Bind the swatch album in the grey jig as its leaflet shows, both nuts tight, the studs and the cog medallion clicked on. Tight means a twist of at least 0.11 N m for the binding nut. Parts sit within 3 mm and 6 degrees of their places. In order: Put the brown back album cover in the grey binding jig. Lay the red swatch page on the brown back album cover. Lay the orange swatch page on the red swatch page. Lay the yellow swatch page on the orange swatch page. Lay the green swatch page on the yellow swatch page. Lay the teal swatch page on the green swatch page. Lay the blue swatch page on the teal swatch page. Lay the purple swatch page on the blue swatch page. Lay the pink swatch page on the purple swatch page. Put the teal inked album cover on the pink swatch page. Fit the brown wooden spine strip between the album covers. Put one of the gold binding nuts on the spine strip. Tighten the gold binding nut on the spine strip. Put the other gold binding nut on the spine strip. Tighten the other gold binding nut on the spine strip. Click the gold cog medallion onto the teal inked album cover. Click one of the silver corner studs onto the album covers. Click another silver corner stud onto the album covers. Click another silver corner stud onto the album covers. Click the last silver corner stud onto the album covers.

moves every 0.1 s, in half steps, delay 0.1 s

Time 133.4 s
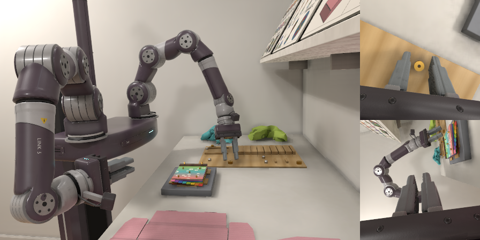C509 R468550420559500581500600500012e431490404 L545582512502591458400500495028e513469546

L500504503
hold
hold
L497498503500500500472
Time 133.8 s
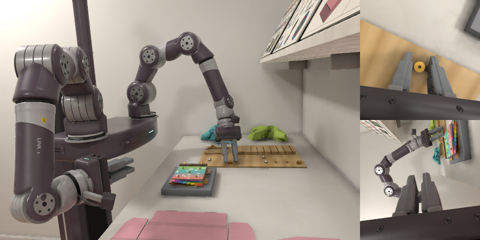C509 R468550420559500581500600500012e431490404 L546583512502591458400500495028e513469546

hold
hold
hold
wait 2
L496472499500504500500
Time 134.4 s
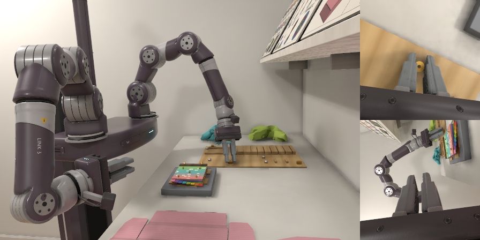C509 R468550420559500581500600500012e431490404 L545583512502591458400500495016e513469546

L485448490500508500500
L454446464500514500500
L421456439499520502500
L406462426499522502500
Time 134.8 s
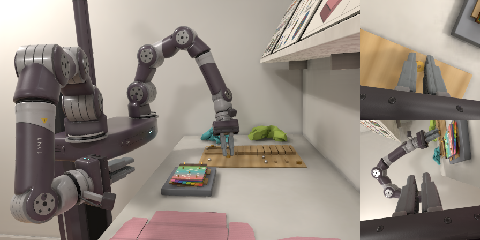C509 R468550420559500581500600500012e431490404 L539574507500591458400501502016e505461543

L404464425499522502500
L421470439499518502500
L441476458499514502500
L462488473499510502500
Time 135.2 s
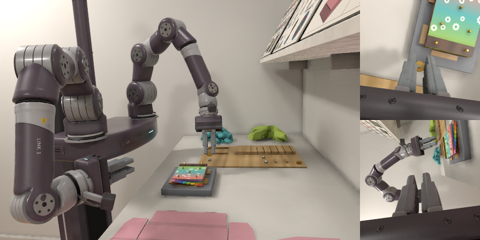C509 R468550419559500581500600500012e431490404 L521568492494591459401500516016e494455536

L477496484497506500500
L488502493497504500500
L496504499
L499504502
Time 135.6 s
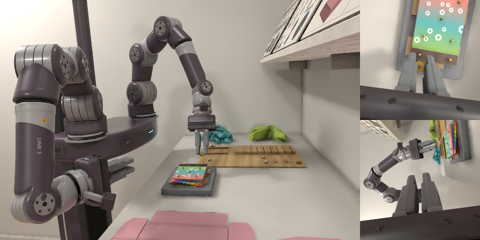C509 R468550420559500581500600500012e431490404 L517567489492591458402500521016e493456535

hold
hold
L496506489
L495512475
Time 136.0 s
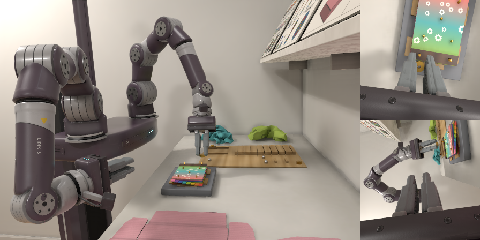C509 R468550420559500581500600500012e431490404 L517568489492591458402500521016e493456535

L495514478
L498510490
L498508499
L499508502
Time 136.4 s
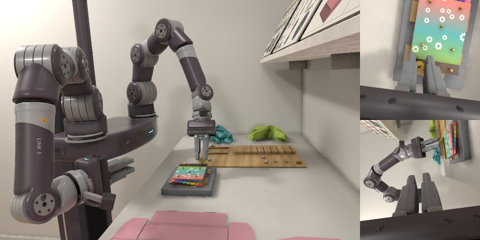C509 R468550419559500581500600500012e431489404 L516571484491591459402500521016e494459531

hold
hold
hold
L500500503
hold
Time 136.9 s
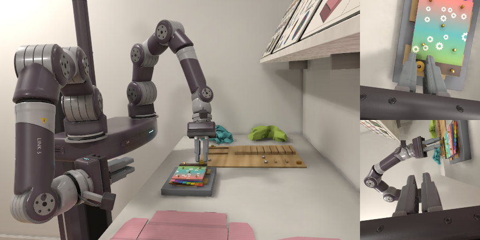C509 R468550420559500581500600500012e431490404 L516572484491591459402500521016e495459531

L499502502500500500500
L499502502500500500515
hold
hold
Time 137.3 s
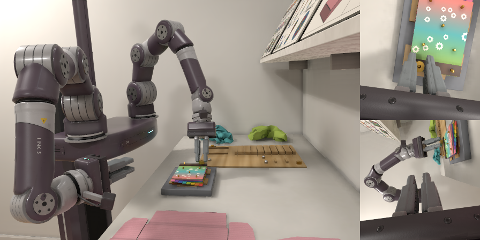C509 R468550420559500581500600500012e431490404 L516572484491591458402500521031e495460531

hold
hold
hold
L502498504511486499500
L503498505521472500500
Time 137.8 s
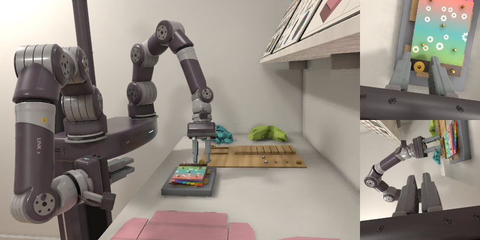C509 R468550420559500581500600500012e431489404 L516573484492591459402500520031e495460531

L502498507528462500500
L499500507531458500500
L500502506530458502500
L500502506529458503500
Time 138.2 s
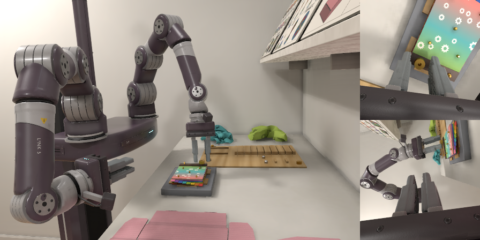C509 R468550420559500581500600500012e431490404 L516572485500598478400498491031e494455524

L501502508529460503500
L501502508529464503500
L501502508522474502500
hold
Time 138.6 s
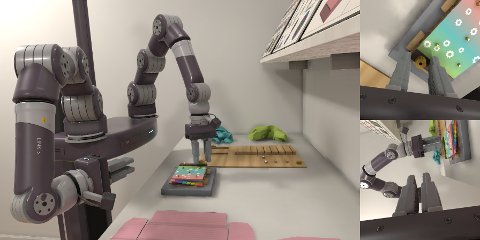C509 R468550420559500581500600500012e431489404 L517573486500600500407500463031e493457517

L499498504500496500500
hold
hold
L497500500
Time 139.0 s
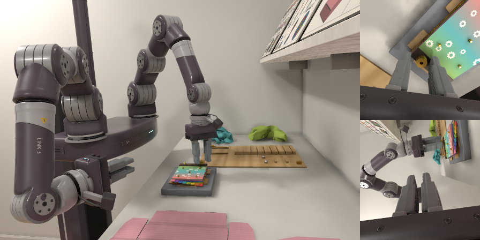C509 R468550420559500581500600500012e431489404 L516573486500600500408500462031e493457517

L496500499500500500469
hold
hold
hold
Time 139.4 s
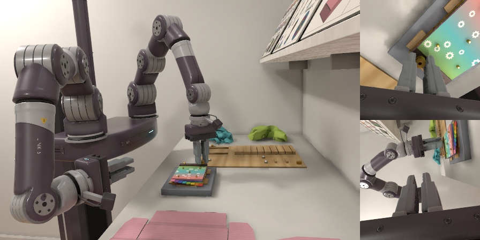C509 R468550420559500581500600500012e431489404 L516573486500600500408500461017e493457517

hold
L497500503
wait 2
L499500502500550500500
L499500502500600500500
L499500502499620502500
L499500502499620502500
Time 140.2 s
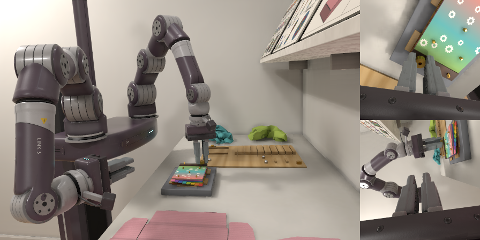C509 R468550420559500581500600500012e431489404 L516573486500600500400500496016e493457517

L499500502500620500500
L499500502500618500500
L499500502499620502500
L499500502500620503500
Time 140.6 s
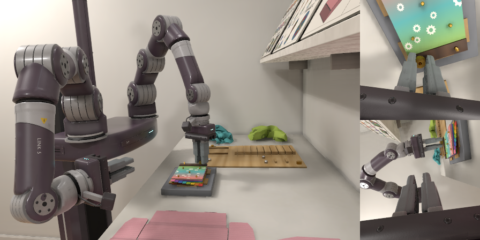C509 R468550420559500581500600500012e431489404 L516573486500600500434500575016e493458517

L499500502502620501500
L500500503500620500500
L499500502499620502500
L499500502499620502500
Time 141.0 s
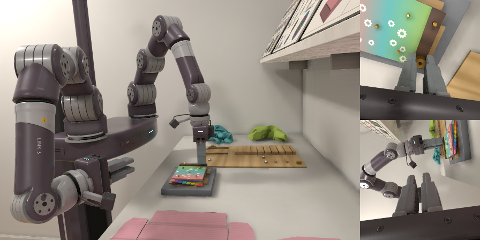C509 R468550420559500581500600500012e431489404 L516574486500600500516500599016e493458517

L499500502500620500500
L500500503500620500500
L500500503500620500500
L499500502500620500500
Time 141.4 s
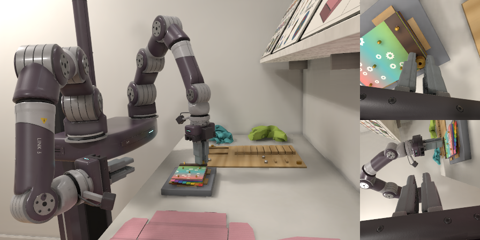C509 R468550420559500581500600500012e431489404 L516574486500600500587500549016e493458517

L499500502499620502500
L499500502499620502500
L499500502500620500500
L499500502500618500500
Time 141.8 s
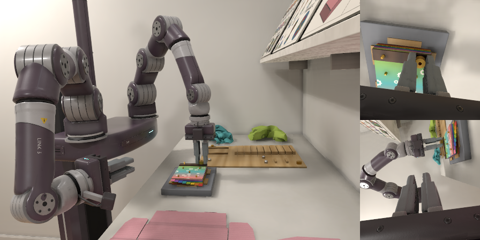C509 R468550420559500581500600500012e431489404 L516574486500600500593500463016e493458517

L499500502499620502500
L499500502499620502500
L499500502500622500500
L499500502498620499500
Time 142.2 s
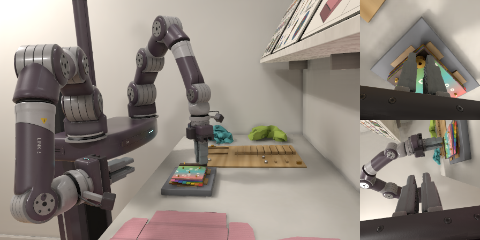C509 R468550420559500581500600500012e431489404 L516574486500600500531500405016e493458517

L499500502499618502500
L499500502499612502500
L499500502499572502500
hold
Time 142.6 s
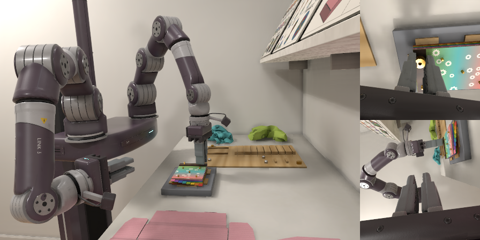C509 R468550420559500581500600500012e431489404 L516574486500600500447500415016e493458517

hold
hold
L499500502500500500515
L499500502500500500508
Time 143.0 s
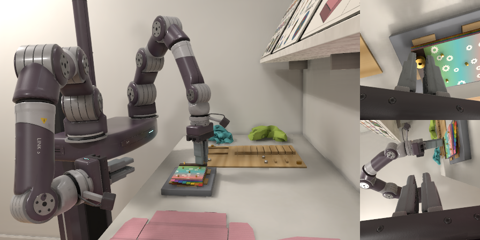C509 R468550420559500581500600500012e431489404 L516574486500600500438500422016e493458517

hold
hold
L499498504498474499500
L500498503498430499500
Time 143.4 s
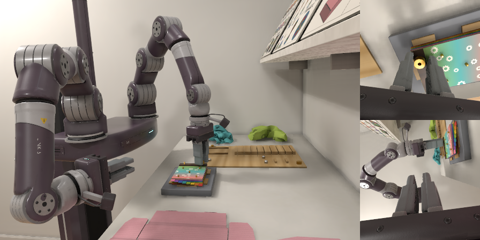C509 R468550420559500581500600500012e431489404 L516574486500600500439500421024e493458517

L500498503500398500500
L499498502500388500500
L499498502501386498500
L499498502501388498500
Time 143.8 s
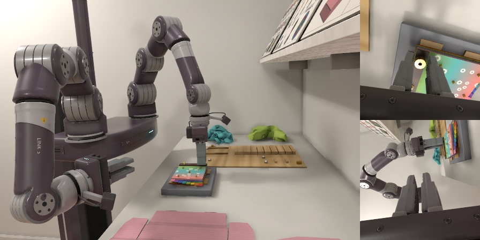C509 R468550420559500581500600500012e431489404 L516574486500600500498500400024e493458517

L499498502500386500500
L500498503500386500500
L500498503500384500500
L499500502501388498500
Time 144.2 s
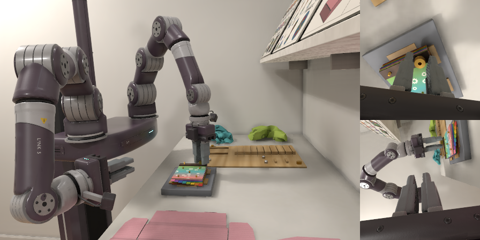C509 R468550420559500581500600500012e431489404 L516574486500600500574500433024e493458517

L497500503501388498500
L497498503500386500500
L500498503500386500500
L500498503500384500500
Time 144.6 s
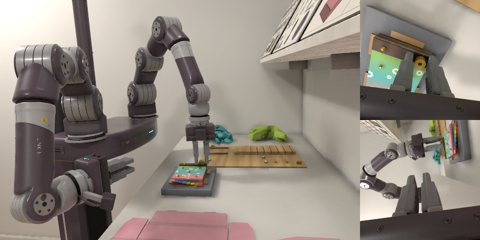C509 R468550420559500581500600500012e431489404 L516574486500600500600500509024e492458517

L499500502500388500500
L499498502501388498500
L497498503501384498500
L499498502498386499500
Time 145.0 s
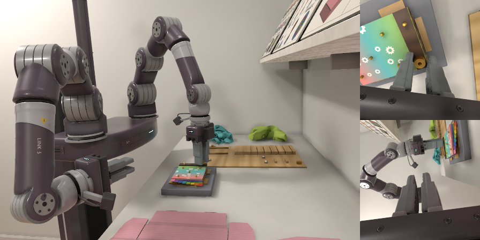C509 R468550420559500581500600500012e431489404 L516574486500600501549499587024e492459517

L499500502498388499500
L500498503500386500500
L499498502500384500500
L499498502498386499500
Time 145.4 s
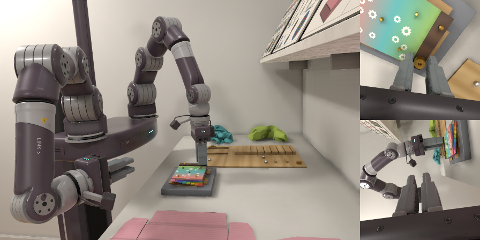C509 R468550420559500581500600500012e431489404 L516574486500600500478499597024e493459518

L499498502500386497500
L500498503501386498500
L499498502500388500500
L499500502500388500500
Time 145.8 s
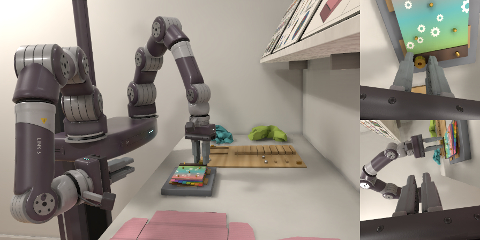C509 R468550420559500581500600500012e431489404 L516574486500600500412500548024e492459518

L499498502500410500500
L499498504500456500500
L499498504498490499476
hold
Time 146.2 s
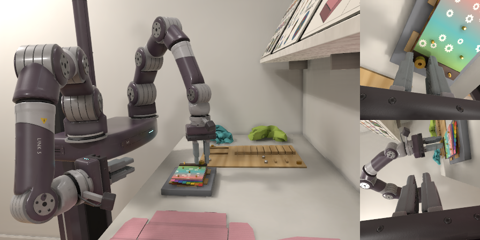C509 R468550420559500581500600500012e431489404 L516574486499600500401499489024e492459518

hold
hold
L499498502500526500500
L499498502500570500500
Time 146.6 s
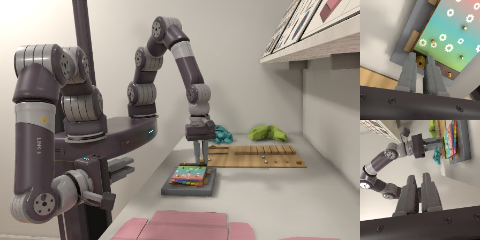C509 R468550420559500581500600500012e431489404 L516574486500600500400500496016e492459518

L499500502500602500500
L499498502500612500500
L499498502500614500500
L499500502500612500500
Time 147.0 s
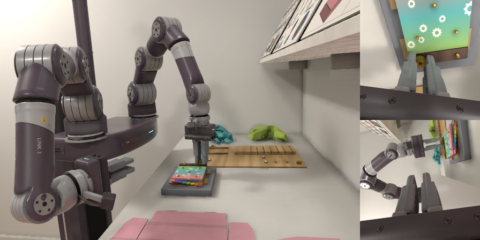C509 R468550420559500581500600500012e431489404 L516574486500600500420500560016e492459518

L499500502499614502500
L499498502499614502500
L499498502500614500500
L499498502500612500500
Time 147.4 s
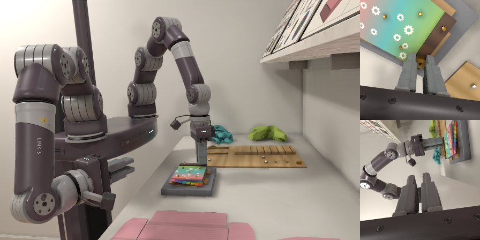C509 R468550420559500581500600500012e431489404 L516574486500600500493500600016e492459518

L499498502500612500500
L499498502500614500500
L499498502502616501500
L500498503502614501500
